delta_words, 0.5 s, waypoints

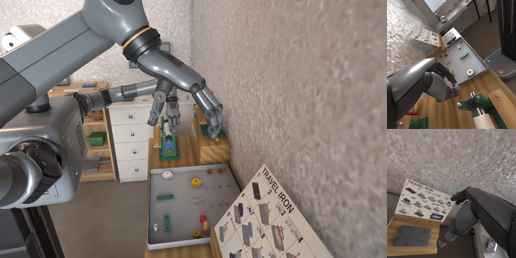R -18 186 406, 0 100 0, 98 0 -21, 96, tips 17 -13 122, 29 106 123, 6 107 125, -18 107 121. L -112 559 1155, 1 100 0, -25 1 97, 4, tips 17 -32 124, 25 -60 125, 6 -45 65, -13 -42 58. Base. Camera 775, 0 44 90, 100 -1 0

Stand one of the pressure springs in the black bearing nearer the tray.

R right 0t500500500r500500500 L left 17 down 22 away 33 cw 6 close 4t502492498i499508497m500500500r500500500 B500500500
